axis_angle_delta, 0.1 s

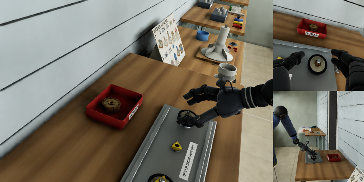R 706 6 80, 79 12 -60, 27 -95 17, 81, tips 0 -54 177, 15 48 177, -15 52 178. Camera 501 644 536, 46 -70 -54, -79 -61 13

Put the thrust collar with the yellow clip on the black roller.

position: -0.2 0.7 1.8; rotation: -0.08 0.99 -0.08 5.6; gripper: 6.1; thumb: 0.0 1.1 -0.8; index: 0.0 -1.3 -1.6; middle: 0.0 -1.2 -1.0
